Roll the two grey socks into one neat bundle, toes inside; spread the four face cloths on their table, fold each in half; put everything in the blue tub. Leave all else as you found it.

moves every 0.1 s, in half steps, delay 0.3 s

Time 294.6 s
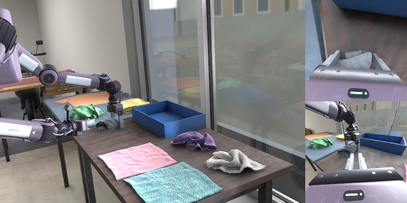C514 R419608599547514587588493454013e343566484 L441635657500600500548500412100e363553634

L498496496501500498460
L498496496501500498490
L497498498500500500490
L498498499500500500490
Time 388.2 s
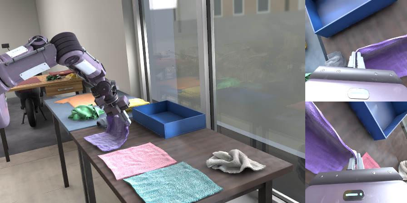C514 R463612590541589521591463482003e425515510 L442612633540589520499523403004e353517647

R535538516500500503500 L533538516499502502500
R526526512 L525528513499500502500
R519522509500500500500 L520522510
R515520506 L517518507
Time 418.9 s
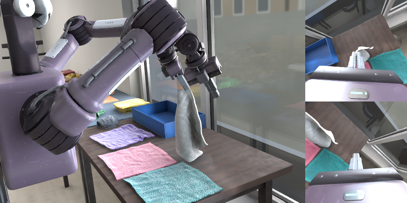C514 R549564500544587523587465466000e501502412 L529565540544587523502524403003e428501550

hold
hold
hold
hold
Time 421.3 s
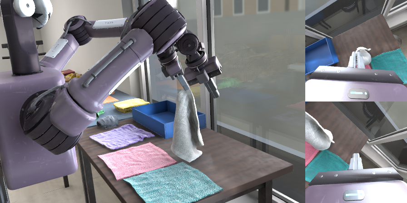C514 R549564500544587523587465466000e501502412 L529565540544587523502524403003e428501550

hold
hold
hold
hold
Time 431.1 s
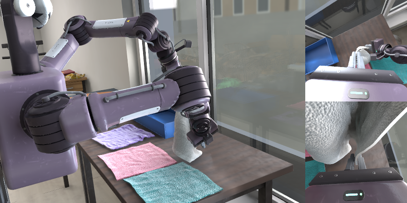C514 R543622534518574565586456527004e515538422 L529565540544587523502524403003e428501551

hold
hold
hold
hold
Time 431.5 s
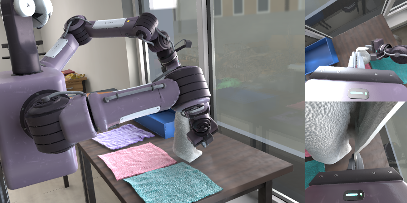C514 R543622535518574565586456527003e515538422 L529565540544587523502524403003e428501551

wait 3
R504488478497508500500 L497500498
R509478457494514501500 L497502498500502500500
R512470449494516501500 L496502495502502501500
R509470450494516501500 L496502495503502500500
R510466453493516503500e496470478 L496502495503502500500
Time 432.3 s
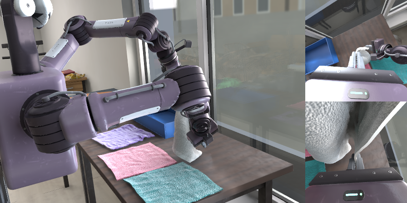C514 R543621533519575564586456525003e515538421 L529565540544587523502524403003e428501551

R509464454492518501500 L495502496502502501500
R507458453492518501500
R508452451493518500500 L497502498500504500500
R506446450492520501500 L496502495
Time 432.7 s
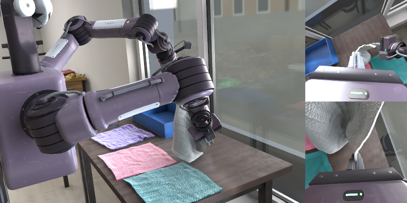C514 R546614522526578558589458516003e515531413 L528566540544587523500526403003e428501551

R505442452492520501500 L495502496502502501500
R505440456492520501500 L495502496502502501500
R501440461490518500500 L495502496
R499442467493516500500 L497502498503502500500
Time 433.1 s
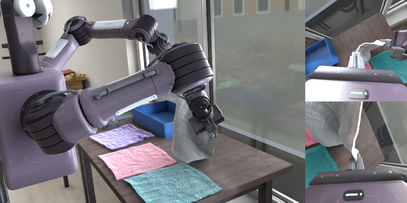C514 R548606513532580550591459508003e513524407 L528566539544587522498526403003e428502551

R498442472493516500500 L497502498503504500500
R500444473493516500500 L495502496
R498444476494514501500e483468507 L495502496500502500500
R496444478494514501500
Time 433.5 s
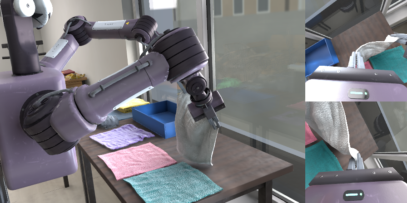C514 R549593504538584540591460497003e510516404 L527567539544587523497527404003e428502551

R497442480494516501500 L497502498502502501500
R496442485494516501500 L495502496502504501500
R497446488493514500500 L495502496
R496466492
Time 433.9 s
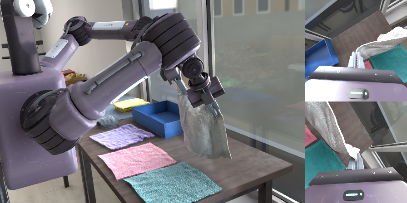C514 R549579497542586530591459488003e506509404 L527568538545587523495528404003e428502551

hold
hold
hold
hold
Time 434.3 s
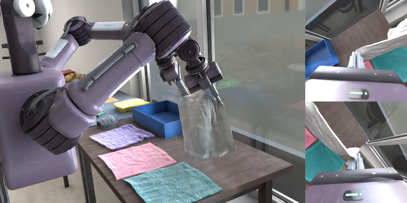C514 R548568495544587522589459481003e503504407 L527568538544587522493528404003e428502551

hold
hold
hold
R498498499
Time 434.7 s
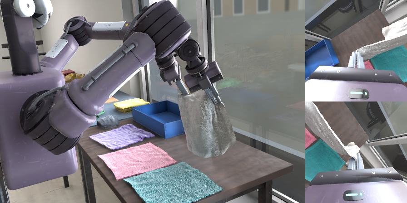C514 R548569495544587522589459482003e503504407 L527569538544587522493528404003e428502551

hold
hold
hold
hold
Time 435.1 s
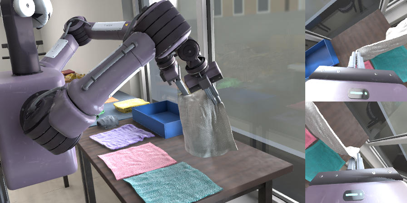C514 R548569495544587522589459482003e503504407 L527568538544587522493528404003e428502551

hold
hold
hold
hold
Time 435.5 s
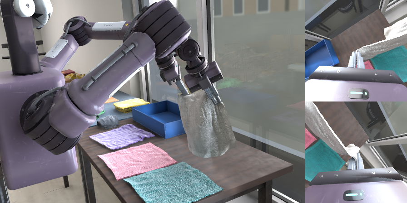C514 R548568495544587522589459482003e503504407 L527568538544587522493528404003e428502551

hold
hold
hold
hold
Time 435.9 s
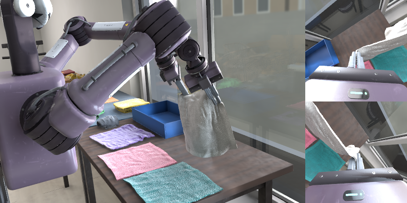C514 R548568495544587522589459482003e503504407 L527568538544587522493528404003e428502551

hold
hold
hold
hold
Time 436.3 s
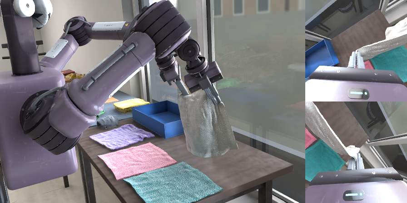C514 R548568495544587522589459482003e503504407 L527568538544587522493528404003e428502551

hold
hold
hold
hold
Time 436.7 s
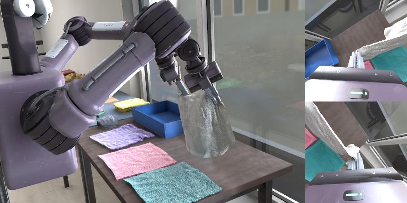C514 R548568495544587522589459482003e503504407 L527568538544587522493528404003e428502551

hold
hold
hold
hold
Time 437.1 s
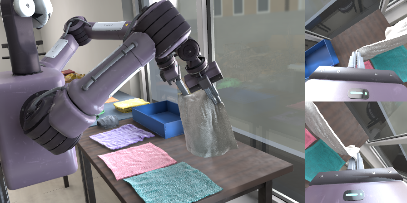C514 R548568495544587522589459482003e503504407 L527568538544587522493528404003e428502551

hold
hold
hold
hold
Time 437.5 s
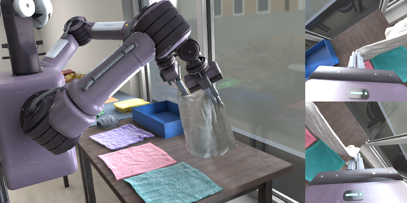C514 R548568495544587522589459482003e503504407 L527568538544587522493528404003e428502551

hold
hold
hold
hold
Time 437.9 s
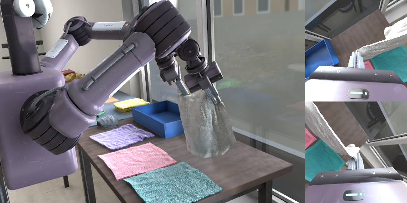C514 R548568495544587522589459482003e503504407 L527568538544587522493528404003e428502551

hold
hold
hold
hold
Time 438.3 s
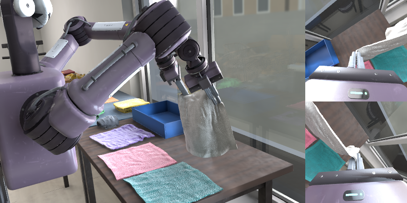C514 R548568495544587522589459482003e503504407 L527568538544587522493528404003e428502551

hold
hold
hold
hold
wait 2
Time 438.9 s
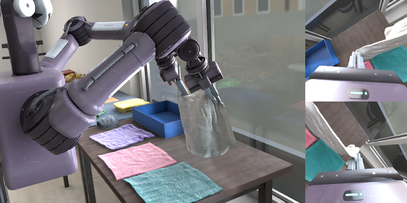C514 R548568495544587522589459482003e503504407 L527568538544587522493528404003e428502551

hold
hold
hold
hold
hold
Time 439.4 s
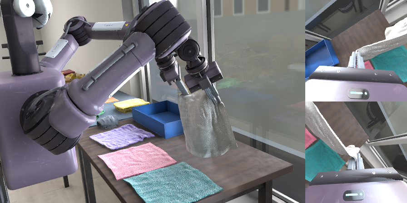C514 R548568495544587522589459482003e503504407 L527568538544587522493528404003e428502551

R497500498494492505500 L497500498
R494502495486480512500 L497500498499498502500
R492506497482476514500 L497502500498496503500
R492506497482474514500e488490533 L498502499496496502500
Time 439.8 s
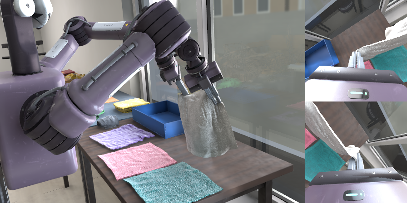C514 R548569495544587522590459483003e503504407 L527569538544587522493528404003e428502551

R492506497482474514500e481482536 L496500499496496502500
R492502497482474514500e485488541 L494498498498498503500
R492504494482474514500 L494500498498498503500
R494506495482476514500 L497502498496496502500
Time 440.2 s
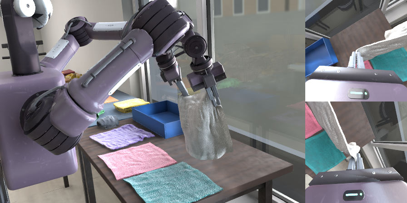C514 R548570494530594517595468505003e502503411 L527569538542588521495526404003e429502551

R495506496482476514500 L498502499496496502500
R494506495481474513500e477500562 L497502500498498503500
R492506494481474513500e469500566 L496500499498498503500
R491502496483476513500e472506566 L495500496496496502500
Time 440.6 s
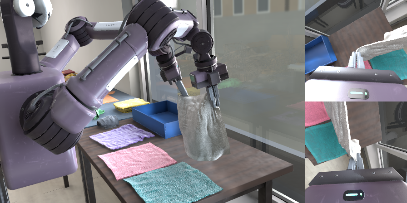C514 R546571494517598508595481526003e499501420 L526570538540589520497523403003e429502551

R494498498491486509500e484510543
hold
hold
hold
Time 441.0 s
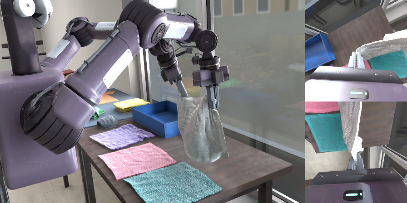C514 R545572493507600498589494545003e493500432 L526570538538591519499521402003e430503550

hold
R497500498
hold
hold
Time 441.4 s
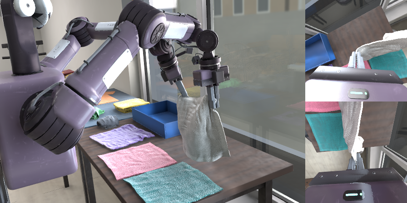C514 R546572493507600498589495545003e492500434 L526570538538591519499521402003e430503550

hold
hold
R498500496500498500500
hold
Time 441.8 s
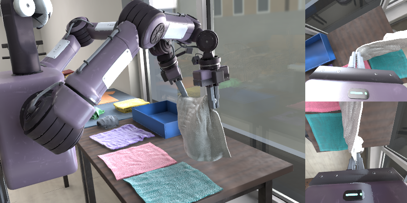C514 R545572493507600498589495545003e492500434 L526570538538591519499521402003e430503550

hold
R497498498
hold
hold
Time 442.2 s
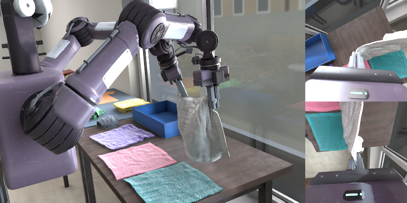C514 R546572493507600498589495546003e492500434 L526570538538591519499521402003e430503550

hold
hold
hold
hold
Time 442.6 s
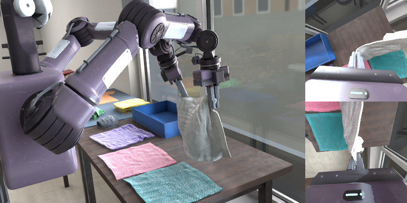C514 R546572493507600498589495546003e492500434 L526570538538591519499521402003e430503550

hold
hold
hold
hold
hold
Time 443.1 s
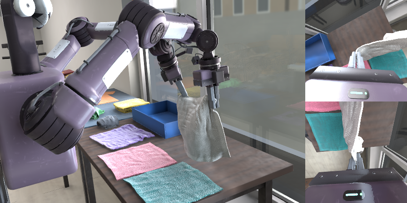C514 R546572493507600498589495546003e492500434 L526570538538591519499521402003e430503550

hold
hold
hold
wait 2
R502512504502502497500 L501510506501500498500
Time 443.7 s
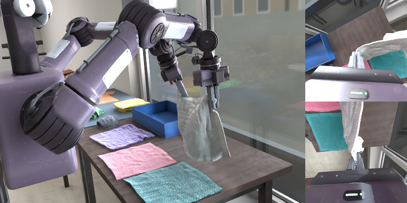C514 R546572493507600498589495546003e492500434 L526570538538591519499521402003e430503550

R506524512505502494500 L506524512502500497500
R511530515506502492500 L510530517502500497500
R515532516506502492500 L514530518502500494500
R517532517507502493500 L516534519502500494500
R518534520507502493500 L517534517
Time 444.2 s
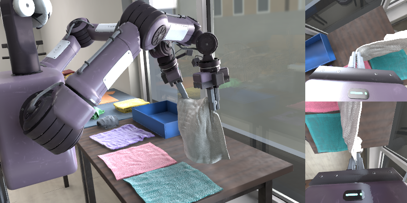C514 R546575495509600499589492545003e494502433 L527573539539590520499522402003e430504551

R522536521510504490500 L520536520504502495500
R525540523512506487500 L526540522505502494500
R530542524512508487500e526540502 L530544524504502495500
R534542525512508487500e525546506 L533544526504504495500
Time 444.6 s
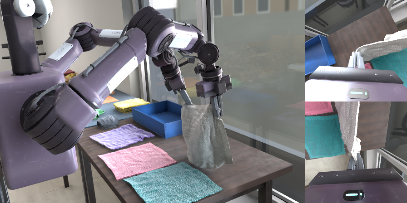C514 R551583499515599504590485542003e498506433 L530581544541589521500523403003e432508554

R537544524512510487500e521546508 L534544527505504494500
R536546526513510485500e517542510 L536546526506502495500
R536546526515510486500 L537548524506502495500
R538546525515512486500 L537550524505504494500
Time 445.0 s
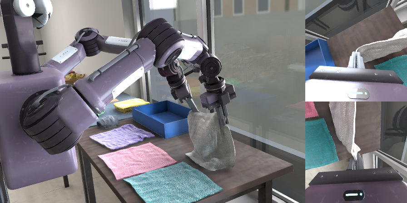C514 R557592505524596511590474535003e503513432 L537590549545586522499526403003e436514555

R541546525515514486500 L540548524505504494500
R541548525515514486500 L540550524506504495500e531552491
R540546524515514486500 L538548523506504495500e529554491
R537544524515512486500 L536546521506504492500e529556491
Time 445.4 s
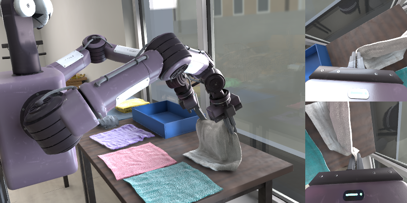C514 R566603511535592518589462524003e506522434 L546602556549584525498530405003e442521554

R535540520515512486500 L533540519506502492500e524556490
R531536518515512489500 L529538518505500494500e525554486
R528532516514512491500e501562518 L528534516503500492500
R527532514514514491500 L527534514503500492500
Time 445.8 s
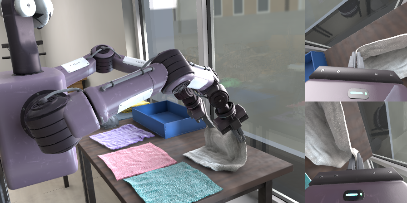C514 R576614518545586524587451511003e507532438 L555613561553580527496534406003e448531552

R528532513514514491500 L527532514505500494500
R525530513516512492500 L526530512505500494500
R525528510515510493500 L523528509503500492500e515550479
R523526509514510495500 L520528510503500492500e514552478
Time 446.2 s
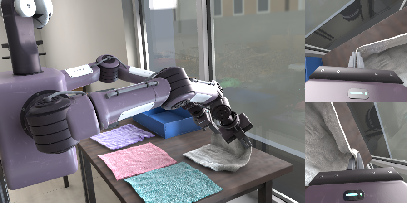C514 R583622522554579528583445496003e508543441 L562622565557577529498537407003e452541550

R519524509512510497500 L517528510505500494500
R515520506511510495500 L514522508505500494500
R509510501508506496500 L508512503
hold
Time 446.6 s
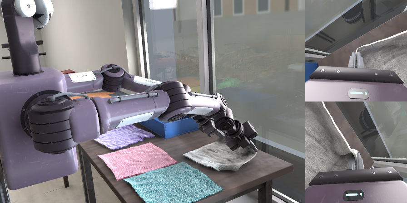C514 R589629525560574531580442484003e506552445 L568629568561573531500539408003e455550546

R495496494
hold
hold
hold
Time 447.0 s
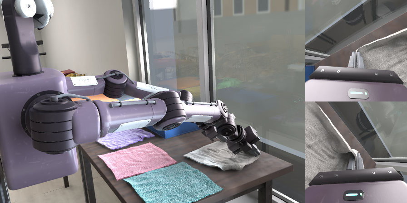C514 R592632527563571532578441477003e503558448 L571632570563571532501541409003e456554543

hold
L494498498
hold
L496496499
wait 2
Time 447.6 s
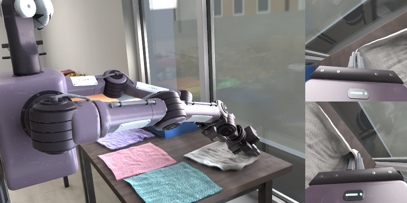C514 R592632527563571532578441477003e503558448 L571632570563571532501541409003e456554543

R499494494501502498510 L497496500500500500506
R502492494502502497520 L498496503500500500514
R502490494 L495498506
R506490492502500497531 L494498505500500500523
R504492491 L495496506
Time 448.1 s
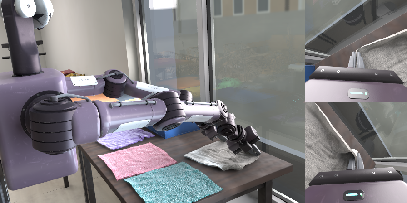C514 R593632527563570532577441476003e503558449 L571632570563571532501540409003e456554543

R505494486501500498500 L495494506
R509496481501502498500 L495496511
R514496478504502498500 L494496515
R513496475504502498500 L492496514
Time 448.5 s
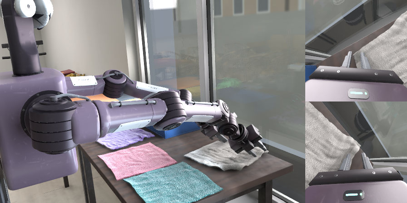C514 R594631526565569533576440476034e503558448 L571632572563571532501540409026e456554543

R513492472504504501500 L491492513
R506486475502504504500 L490484510497498500500
R499478477501504506500 L487476508494496501503
R491468479501504508500 L485466504494496501500
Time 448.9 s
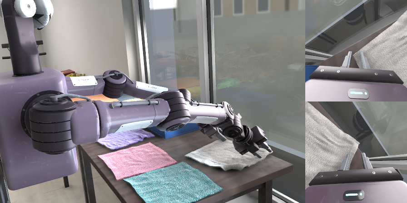C514 R598630522566567533575440473034e505557445 L570631575563571532501540409026e456554544

R489458477501504508500 L483456503494494501504
R482448480501504508500 L481448499493494503500
R480448480500504507500 L480446498493496503500
R487466488499502504500 L485464497
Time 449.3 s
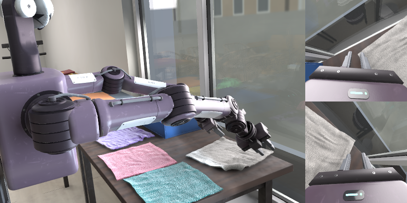C514 R599625518564570532577444470034e509553440 L568626578561572531504537407026e454551547

R494490495 L492488497500498500500
L498500499
R498500496 L498500499
hold
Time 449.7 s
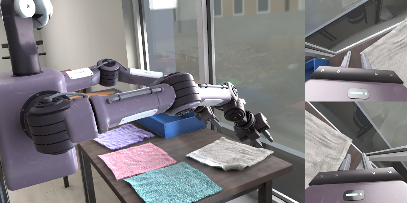C514 R596616515561573531579447468034e511544434 L565617577560574530506534406030e451544551

hold
hold
hold
hold
